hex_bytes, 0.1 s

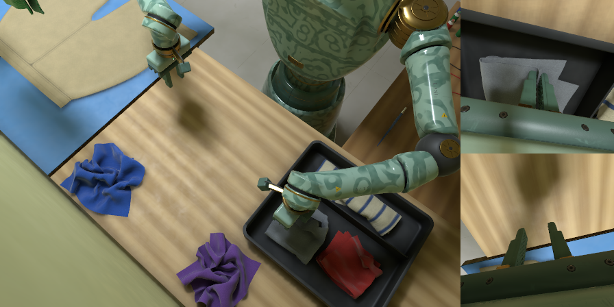R -145 831 604, 1 100 -2, -68 0 -73, 34. L 164 911 236, 1 100 1, 65 -1 76, 6. Base. Camera 933, 1 91 41, 100 -1 0

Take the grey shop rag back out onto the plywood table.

800800800800800800B078007F98027F6801808FD3800800800
